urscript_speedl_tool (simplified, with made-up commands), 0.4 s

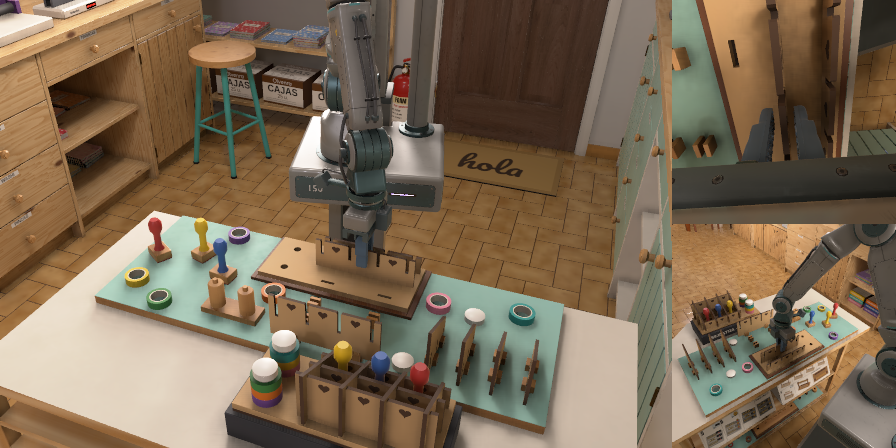R 53 713 971, 0 100 0, 37 0 93, 18. Base. Camera 1592, 0 55 83, 100 0 0

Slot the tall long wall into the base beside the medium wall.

speedl(in_tool([0.000, 0.000, -0.014, 0.00, 0.00, 0.00]), a=5)
rq_move(212)
set_base([0.000, 0.000, 0.000])
